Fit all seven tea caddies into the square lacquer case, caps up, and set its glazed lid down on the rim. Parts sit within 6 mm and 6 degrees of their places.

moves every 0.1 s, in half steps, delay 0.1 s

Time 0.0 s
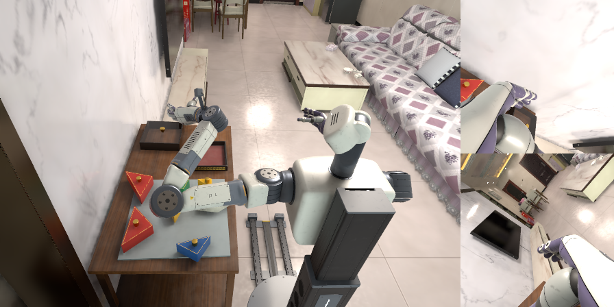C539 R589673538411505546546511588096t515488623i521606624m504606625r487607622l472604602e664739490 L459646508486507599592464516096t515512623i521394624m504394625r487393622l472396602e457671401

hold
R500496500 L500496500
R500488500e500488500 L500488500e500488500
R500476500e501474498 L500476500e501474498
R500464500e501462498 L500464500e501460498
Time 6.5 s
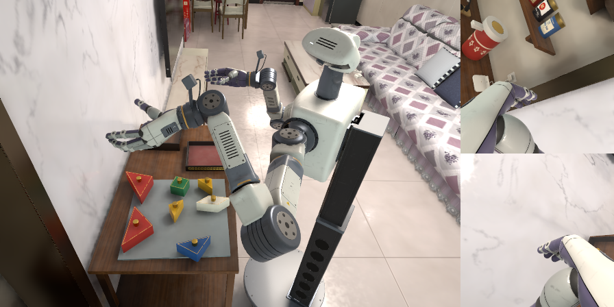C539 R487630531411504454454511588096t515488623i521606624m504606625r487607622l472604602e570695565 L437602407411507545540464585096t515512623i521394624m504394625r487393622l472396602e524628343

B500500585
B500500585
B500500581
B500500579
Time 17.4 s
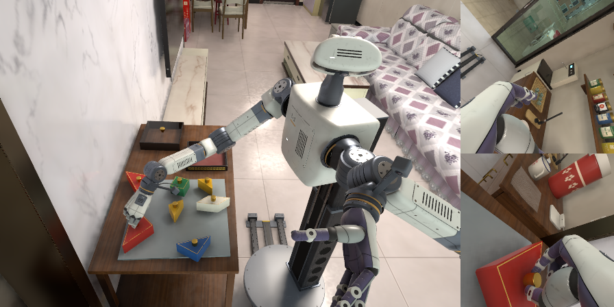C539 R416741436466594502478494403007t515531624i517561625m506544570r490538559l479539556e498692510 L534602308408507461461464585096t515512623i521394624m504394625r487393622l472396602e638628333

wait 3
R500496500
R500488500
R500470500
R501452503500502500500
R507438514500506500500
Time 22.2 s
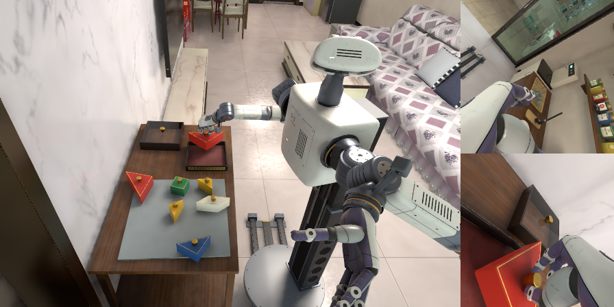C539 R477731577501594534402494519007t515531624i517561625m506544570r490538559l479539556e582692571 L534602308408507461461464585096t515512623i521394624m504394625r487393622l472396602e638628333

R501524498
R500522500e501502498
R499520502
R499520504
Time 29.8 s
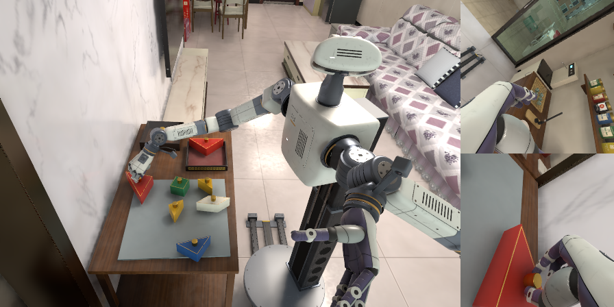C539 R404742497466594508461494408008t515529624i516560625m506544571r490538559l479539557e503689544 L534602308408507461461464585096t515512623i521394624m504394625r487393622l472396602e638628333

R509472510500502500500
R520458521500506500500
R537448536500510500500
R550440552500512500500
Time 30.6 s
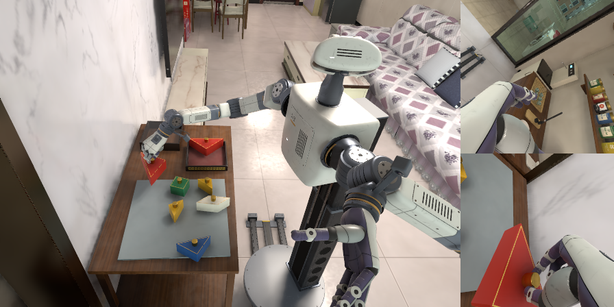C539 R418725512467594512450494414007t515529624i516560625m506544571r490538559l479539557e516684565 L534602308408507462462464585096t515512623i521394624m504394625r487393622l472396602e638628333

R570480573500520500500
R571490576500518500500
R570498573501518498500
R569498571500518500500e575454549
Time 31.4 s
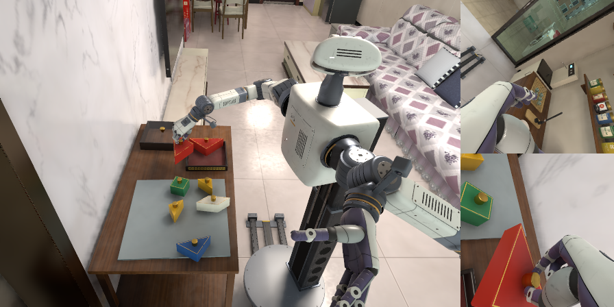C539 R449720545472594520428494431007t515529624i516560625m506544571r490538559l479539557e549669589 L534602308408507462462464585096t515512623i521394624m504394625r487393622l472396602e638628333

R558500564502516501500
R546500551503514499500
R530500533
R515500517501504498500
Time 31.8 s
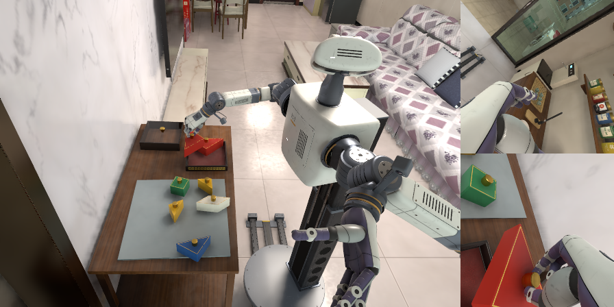C539 R460720558475594524421494439007t515529624i516560625m506544571r490538559l479539557e567671588 L534602308408507462462464585096t515512623i521394624m504394625r487393622l472396602e638628333

R504498506
hold
hold
R500500500
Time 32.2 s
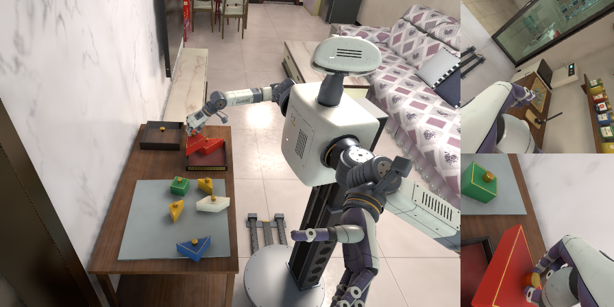C539 R461720559475594524420494440007t515529624i516560625m506544571r490538559l479539557e569672588 L534602308408507461461464585096t515512623i521394624m504394625r487393622l472396602e638628333

R499504502499500497500
R497514503498498495500
R497526503497498492500
R497534501498498495500
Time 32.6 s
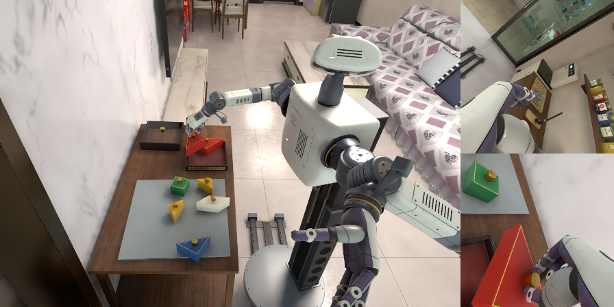C539 R461722559478595523420496440007t515529624i516560625m506544571r490538559l479539557e568671588 L534602308408507461461464585096t515512623i521394624m504394625r487393622l472396602e638628333

R500536500
R502530501
R502524501
R502520501
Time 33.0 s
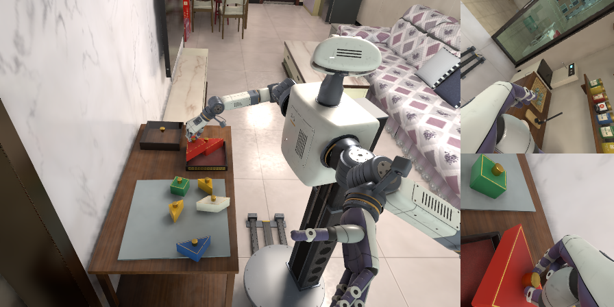C539 R461730560479595522421497439007t515529624i516560625m506544571r490538559l479539557e566672588 L534602308408507461461464585096t515512623i521394624m504394625r487393622l472396602e638628333

R502518501
R503512503
R503506503
hold
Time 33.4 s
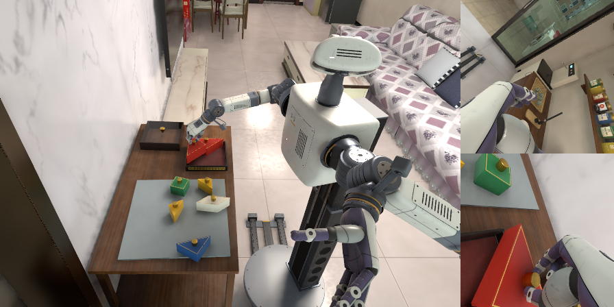C539 R461733560479595522421497439007t515529624i516560625m506544571r490538559l479539557e567673587 L534602308408507461461464585096t515512623i521394624m504394625r487393622l472396602e638628333

hold
hold
R500498500499500497500
hold
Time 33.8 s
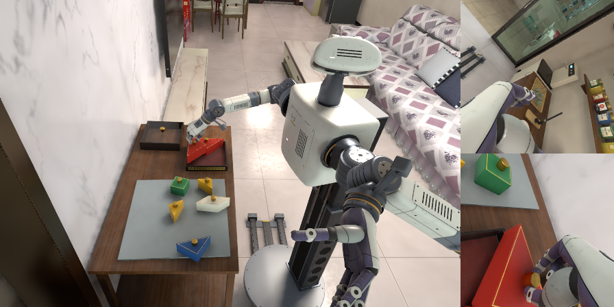C539 R461733560479595522421497439007t515529624i516560625m506544571r490538559l479539557e567673587 L534602308408507461461464585096t515512623i521394624m504394625r487393622l472396602e638628333

hold
R501500498498500499500
R501504498
R500510500
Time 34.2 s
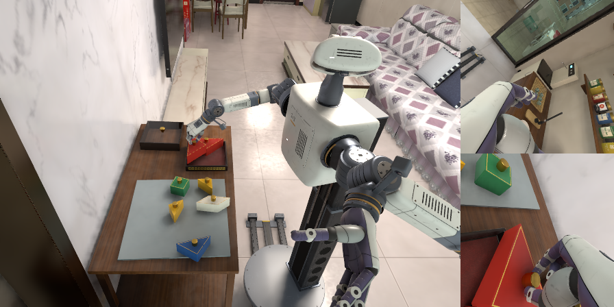C539 R461734560480596521421497439007t515529624i516560625m506544571r490538559l479539557e566673587 L534602308408507461461464585096t515512623i521394624m504394625r487393622l472396602e638628333

R500514500
R500516500
R497518501
R497520501
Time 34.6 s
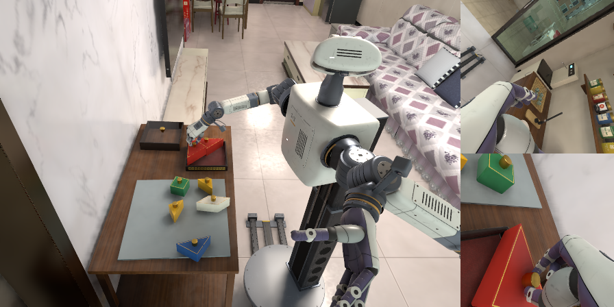C539 R461737560480596521421497439007t515529624i516560625m506544571r490538559l479539557e566674587 L534602308408507461461464585096t515512623i521394624m504394625r487393622l472396602e638628333

R497518501
R499516502
R500510500
R500504500
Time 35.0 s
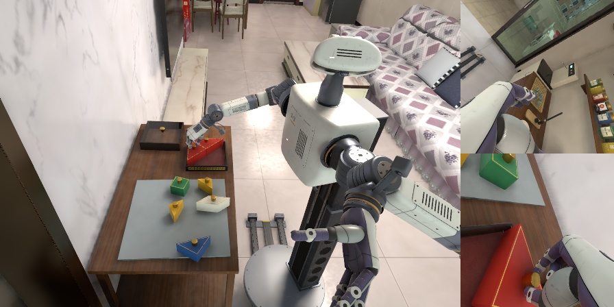C539 R461741561480596521421497439007t515529624i516560625m506544571r490538559l479539557e565675586 L534602308408507461461464585096t515512623i521394624m504394625r487393622l472396602e638628333

hold
R500500500
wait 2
Rt501510497i502491497
Rt500499500i500499500
R500498500t500498500i500502500
Rt500496500i499504500
R500498500t500491500i499512500m500500501r500500502l500500501
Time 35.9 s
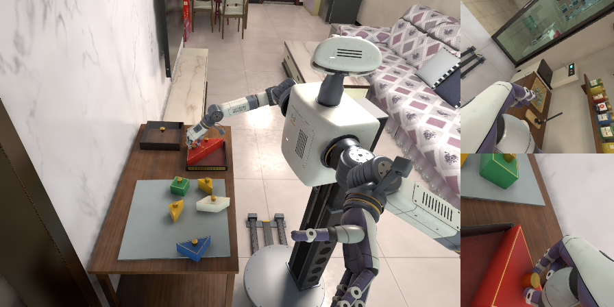C539 R461741561480596521421497439011t515527624i516561625m506544571r490538559l479539557e565675586 L534602308408507461461464585096t515512623i521394624m504394625r487393622l472396602e638628333

R500494500t500487500i499517501m500500502r500501503l500500502
R501478498t500491500i500513501
R503460493501498498500m500500502r500502504
R510452476500492500500l501500501
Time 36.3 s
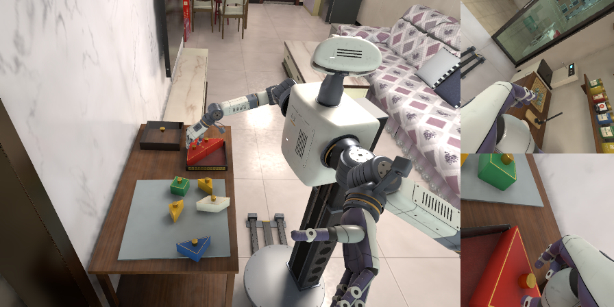C539 R461738560480596521421497439030t515516624i515577626m506544573r490539562l478539559e565674587 L534602308408507461461464585096t515512623i521394624m504394625r487393622l472396602e638628333

R516452455500486500500r500501503
R524468430500478500500
R532486409499470502500
R536496400499466502500
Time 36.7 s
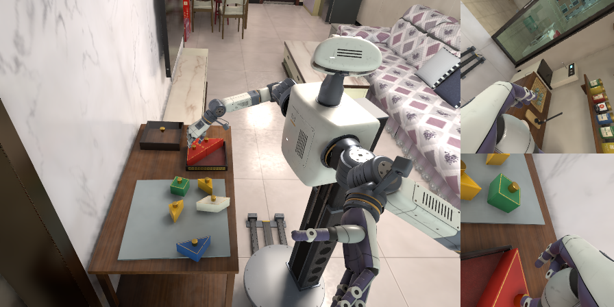C539 R465730549478596519429497430031t515515624i515578626m506544574r490540565l479539559e566671588 L534602308408507461461464585096t515512623i521394624m504394625r487393622l472396602e638628333

R535500396499466502500
R536500394499466502500
R535500396499468502500
R535500396499466502500
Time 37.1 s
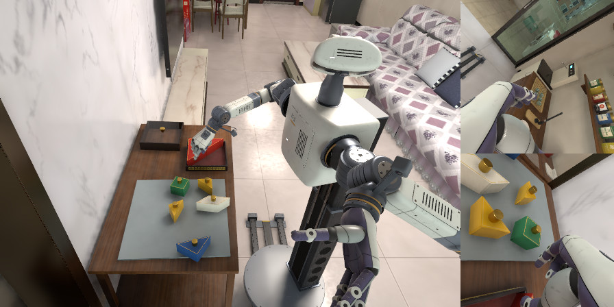C539 R473730527472595512449496414031t515515624i515578626m506544574r490540565l479539559e563671589 L534602308408507461461464585096t515512623i521394624m504394625r487393622l472396602e638628333

R535500398497466501500
R533502406497470501500
R528504419497474501500
R519514441497480501500
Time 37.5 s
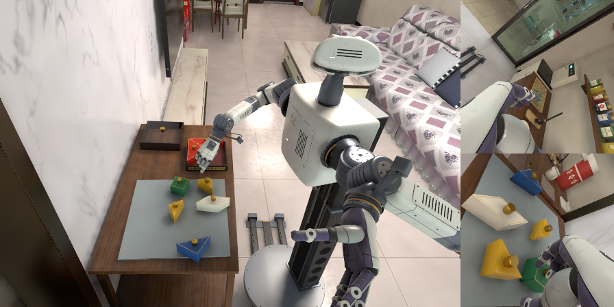C539 R480730506469595505470495405031t515515624i515578626m506544574r490540565l479539559e555674587 L534602308408507461461464585096t515512623i521394624m504394625r487393622l472396602e638628332

R512522466500488500500
R506522485
R501514498
R500506500
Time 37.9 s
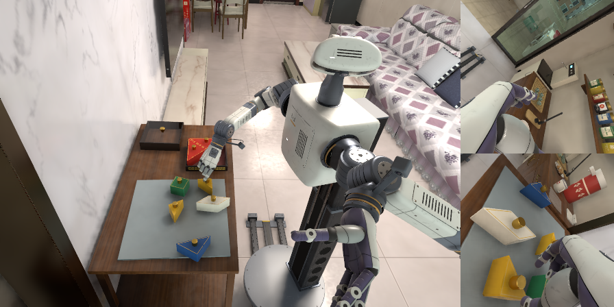C539 R482734499468595503477495403031t515515624i515578626m506544574r490540565l479539559e552679584 L534602308408507461461464585096t515512623i521394624m504394625r487393622l472396602e638628333

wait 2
R500500500
Rt500505500i500494500
R500504500
R500508500t500505500i500494500
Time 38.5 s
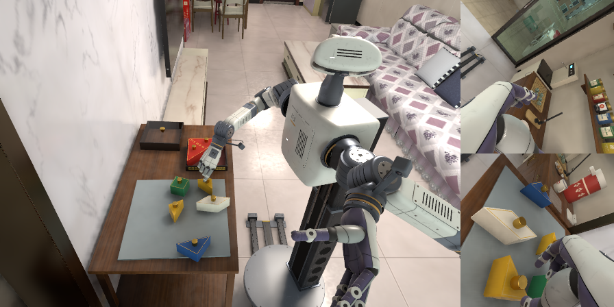C539 R482734499468595503477495403029t515516624i515577626m506544574r490540565l479539559e552679584 L534602308408507461461464585096t515512623i521394624m504394625r487393622l472396602e638628333

R499516497497500501500t500505500i500494500
R499524497t500504500i500494500
R498528499500500500500t500504500i500494500
R500528500t500504500i500493500
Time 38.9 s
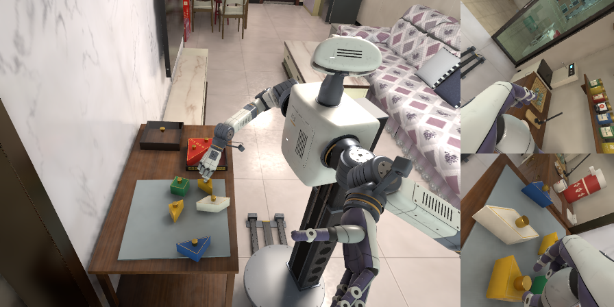C539 R482737499468595502477494403019t515522625i515568626m506544574r490540565l479539559e553680583 L534602308408507461461464585096t515512623i521394624m504394625r487393622l472396602e638628333

R500520500t500505500i500493500
R500512500t499505500i500493500
Rt500505500i501493500
Rt500505499i501493498
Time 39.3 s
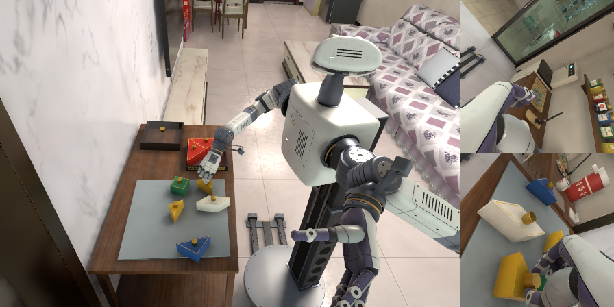C539 R482742499468595502477494403011t515526625i515561626m506544574r490540565l479539559e553682582 L534602308408507461461464585096t515512623i521394624m504394625r487393622l472396602e638628333

Rt502517495i503482493m500500498r500501498l500500498
Rt503528490i505473487m500500497r500500497
Rt504531488i506470485m500500497l501500497
Rt504532487i506469484m500500497r500500497
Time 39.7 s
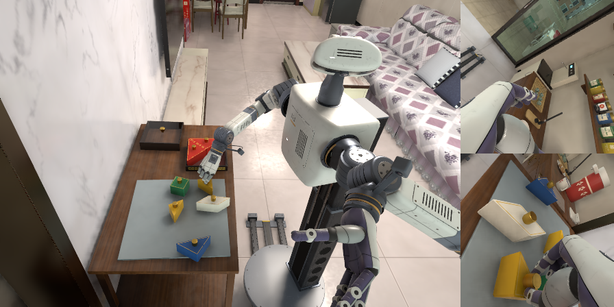C539 R482742499468595502477494403008t515528624i516558626m506544572r491540564l479539558e553682582 L534602308408507461461464585096t515512623i521394624m504394625r487393622l472396602e638628333

Rm500500497r500500497l501501497
Rm500500497
Rr499498497l500500498
hold
Rm500500499
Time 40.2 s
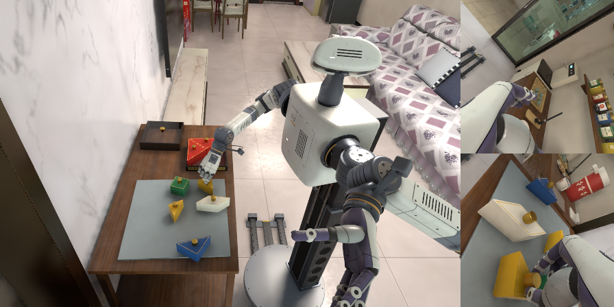C539 R482742499468595502477494403007t515529624i516558626m506544568r491540560l479540554e553682582 L534602308408507461461464585096t515512623i521394624m504394625r487393622l472396602e638628333

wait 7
R500496500
R500488504500498500500e500494504
R500472517500494500500
R498458532500488500500
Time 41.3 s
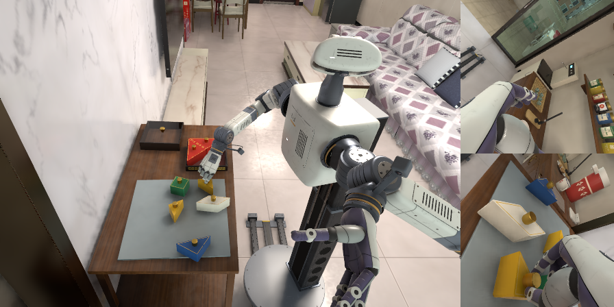C539 R482741499468595502478494403007t515529624i516558626m506544567r490538559l479539554e554682582 L534602308408507461461464585096t515512623i521394624m504394625r487393622l472396602e638628333

R498448553500480500500
R496448569500474500500e471364551
R493450577500472500500e513424527
R494450584500468500500e551490507
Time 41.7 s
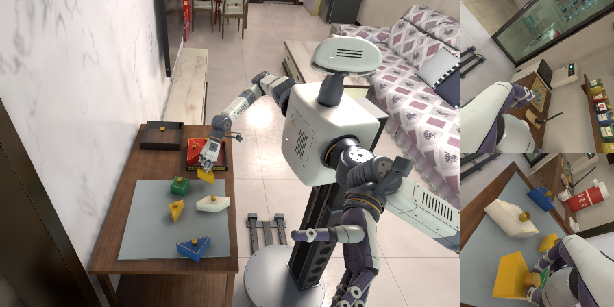C539 R481731509468595498491495401007t515529624i516558626m506544567r490538559l479539554e548659592 L534602308408507461462464585096t515512623i521394624m504394625r487393622l472396602e638628333

R495454593501464498500
R495462599501464498500
R493476603498462499500
R495490604498460499500
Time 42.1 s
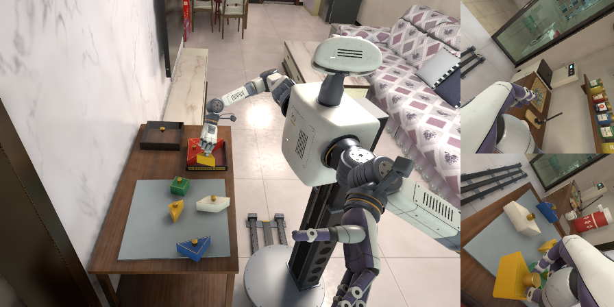C539 R480722528469595490515495401007t515529624i516558626m506544567r490538559l479539554e557659593 L534602308408507461462464585096t515512623i521394624m504394625r487393622l472396602e638628333

R493496598501462498500e481488503
R494500584503468499500e473482504
R496500563503476499500e475486503
R500502537501486498500e487494501
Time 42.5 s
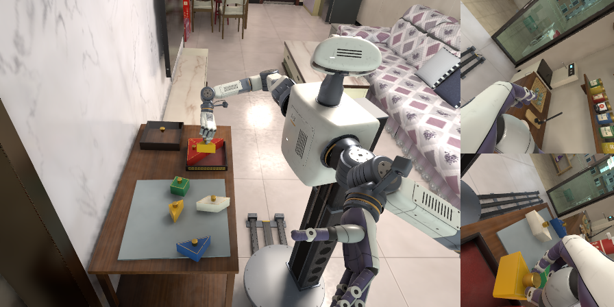C539 R478720548473595482541494409007t515529624i516558626m506544567r490538559l479539554e555658593 L534602308408507462462464585096t515512623i521394624m504394625r487393622l472396602e638628333

R501502518e491496501
R500502506
hold
hold
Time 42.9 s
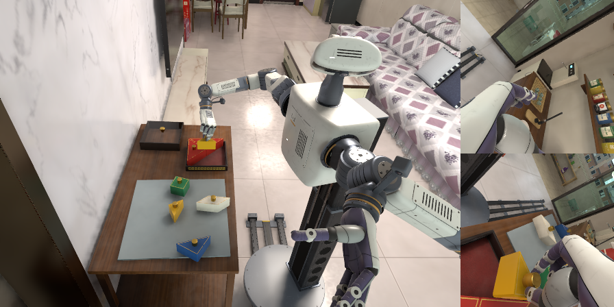C539 R478720553475595480546494412007t515529624i516558626m506544567r490538559l479539554e553657593 L534602308408507461462464585096t515512623i521394624m504394625r487393622l472396602e638628333

hold
R501504498
R503512497
R503524497
R501534498499502502500
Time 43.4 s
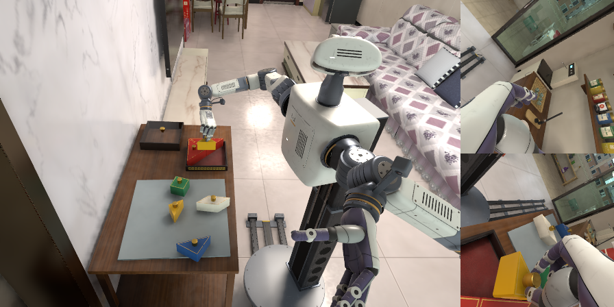C539 R478721553475595481546494412007t515529624i516558626m506544567r490538559l479539554e553657593 L534602308408507461461464585096t515512623i521394624m504394625r487393622l472396602e638628333

R501536498
R500536500
R499530502
R499524502e487498499
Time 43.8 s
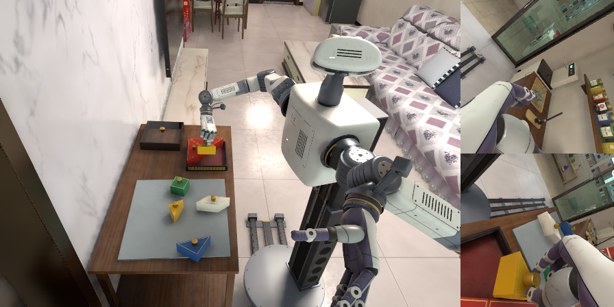C539 R479729552474595480546494411007t515529624i516558626m506544567r490538559l479539554e552659593 L534602308408507461461464585096t515512623i521394624m504394625r487393622l472396602e638628333

R497522501
R497520503
R497522501
R500522500
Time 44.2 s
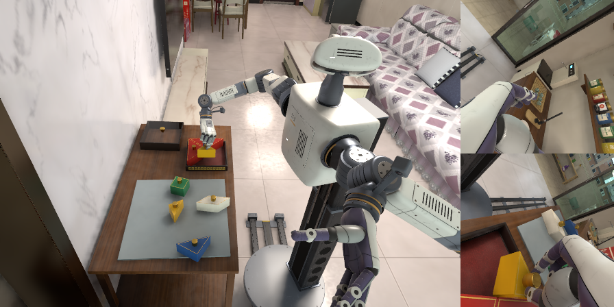C539 R478733552474595480546494411007t515529624i516558626m506544567r490538559l479539554e550659592 L534602308408507461461464585096t515512623i521394624m504394625r487393622l472396602e638628333

R499522502
R499522502
R500522500
R498520499
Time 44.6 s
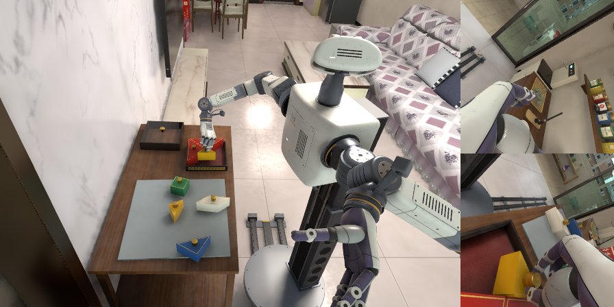C539 R478739553474595480546494411007t515529624i516558626m506544567r490538559l479539554e549662591 L534602308408507461461464585096t515512623i521394624m504394625r487393622l472396602e638628333

R497514501
R499508502
hold
R499502502
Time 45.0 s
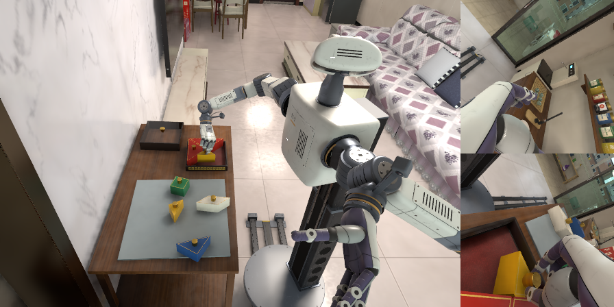C539 R478742553474595480546494411007t515530624i516559626m506544567r490538559l479539554e549664591 L534602308408507461461464585096t515512623i521394624m504394625r487393622l472396602e638628333

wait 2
Rt503524491i504476489
R499498502t501508498i501491497
Rt500499500i500501500
Rt500497500i500503500
Rt500495500i500504500
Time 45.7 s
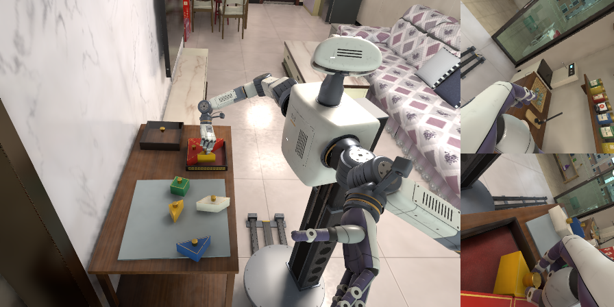C539 R478742553474595480546494411009t514529624i516560626m506544567r490538559l479539554e549664591 L534602308408507461461464585096t515512623i521394624m504394625r487393622l472396602e638628333

R498494499t501484500i500518499m500500502r500501503l500500502e492490503
R499480497t500487500i499519499r500500503
R499464493t500492500i499513499m500500502r500502505l500501504
R493452480t500499500i499503500m500499505r500501504l500500503
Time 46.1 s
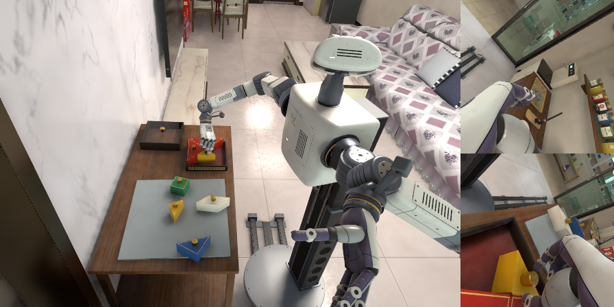C539 R478740553474595481546494411029t515516624i516575626m506544569r490539561l478539555e548662591 L534602308408507461461464585096t515512623i521394624m504394625r487393622l472396602e638628333

R483450463500504500500i500499500
R469464438500506500500m500500504r500500502l500500502
R458480421500508500500l501500501e453492494
R453492408498508499500r500501501l501500501
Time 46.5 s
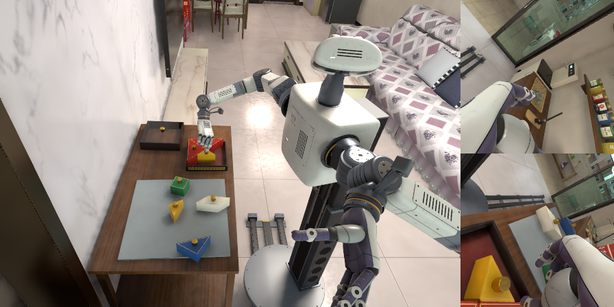C539 R474731545473595481544495410031t515515624i515579625m506543573r490540565l478539558e546658592 L534602308408507461461464585096t515512623i521394624m504394625r487393622l472396602e638628333

R451498403498510499500
R450500400499510502500
R451500403499510502500
R451498401499508502500
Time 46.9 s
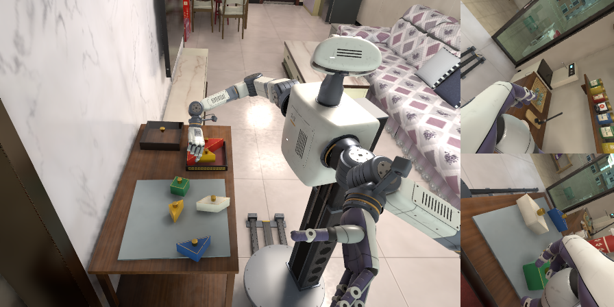C539 R464730525473595483537494407031t515515624i515578625m506544574r490540566l479539559e536665587 L534602308408507461461464585096t515512623i521394624m504394625r487393622l472396602e638628333

R451498403500508500500
R454500410500508500500
R461504424499508502500
R475514449499506502500
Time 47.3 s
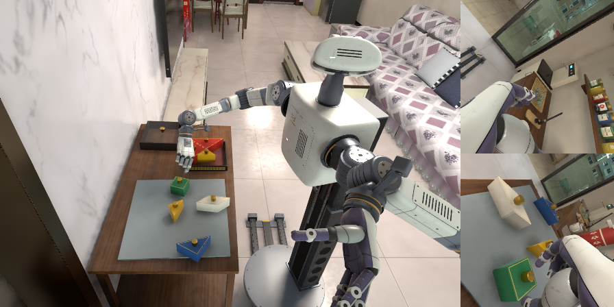C539 R454730505472595485532494405031t515515624i515578625m506544574r490540566l479539559e525678576 L534602308408507461461464585096t515512623i521394624m504394625r487393622l472396602e638628333

R488522471
R494520489
R499514497
R500506500
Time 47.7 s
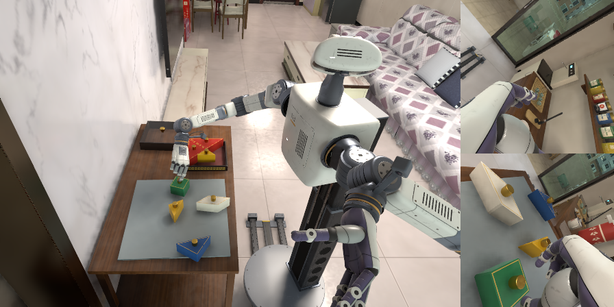C539 R451733497471595486529494405031t515515624i515578625m506544574r490540566l479539559e522683570 L534602308408507461461464585096t515512623i521394624m504394625r487393622l472396602e638628333

hold
hold
hold
R500504500t500505500i500495500
R500508500
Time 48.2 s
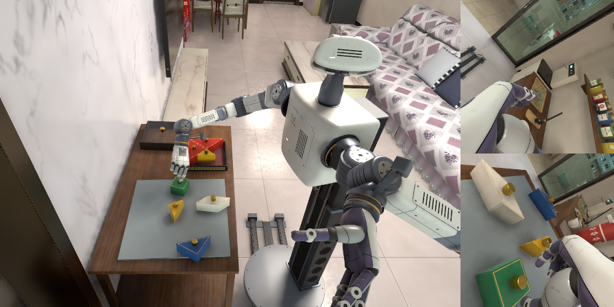C539 R451734497471594485529494405031t515515624i515578625m506544574r490540566l479539559e522683570 L534602308408507461461464585096t515512623i521394624m504394625r487393622l472396602e638628333

R501518498t500505500
R503524499t500504500i500495500
R503528499t500504500
R501526498t500504500i500496500
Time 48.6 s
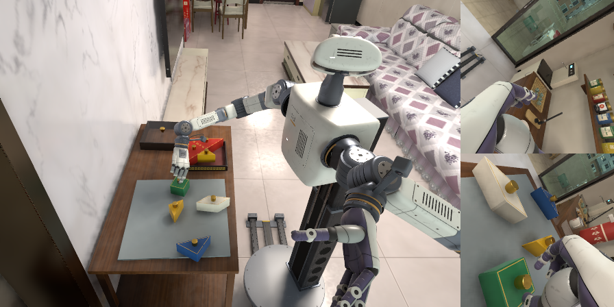C539 R451738497471595485529494405023t515521624i515573625m506544574r490540566l479539559e522685569 L534602308408507461461464585096t515512623i521394624m504394625r487393622l472396602e638628333

R500520500t500504500i500496500
R500512500t500504500i500496500
Rt500504500i500495500
Rt500504500i500495500
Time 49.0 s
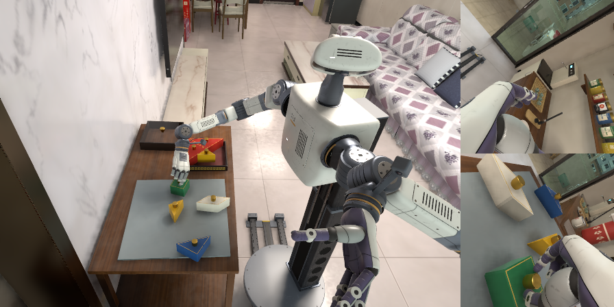C539 R451742497471594485529494405017t515525624i515569625m506544574r490540566l479539559e523686568 L534602308408507461461464585096t515512623i521394624m504394625r487393622l472396602e638628333

Rt500505500i500495500
Rt500505500i500495500
Rt500502500i500497500
Rt501510497i501489497m500500499r500500499l500500499
